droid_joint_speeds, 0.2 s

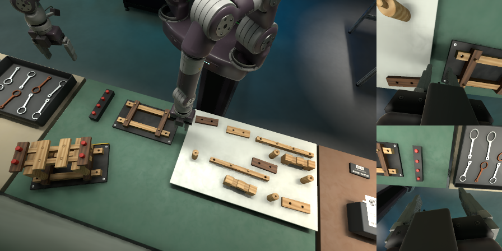R joints 25 53 -7 84 0 50 -64, 510 -396 224, 0 0 -100, 64 -77 0, 94. L joints -13 17 71 84 5 8 33, 337 121 49, 1 -2 -100, 42 -91 2, 36. Torso joints 879. Base. Camera 650 388 819, -38 -28 -88, -67 74 5

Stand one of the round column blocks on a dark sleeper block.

[0.00, 0.00, 0.00, 0.00, 0.00, 0.00, 0.00, 0.00, 0.79, -0.35, 0.19, 0.36, 0.18, -0.20, -0.97, 0.62, 0.000, 0.000, 0.000, 0.00]
